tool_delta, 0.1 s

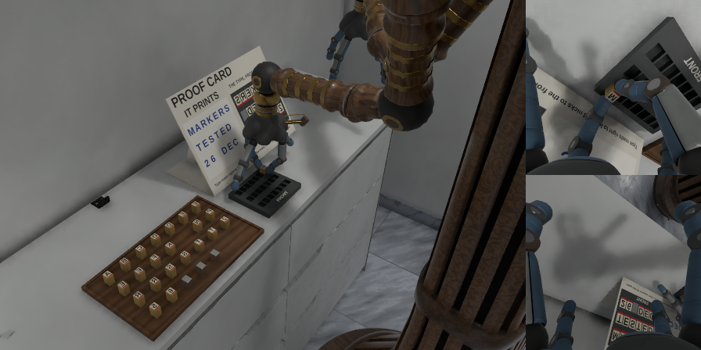R 297 705 1438, 0 100 0, -74 0 -67, 195, tips 0 -110 179, 109 0 179, 0 109 179, -109 0 179. L 11 889 1166, -2 100 -2, 81 0 -59, 16, tips 0 18 179, 137 0 165, 0 -18 179, -136 0 165. Camera 1826, 0 62 78, 100 -1 0

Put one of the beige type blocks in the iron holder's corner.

R500500500500500500500 L500499501500500500501t500501500i501500500m500499500r500500500
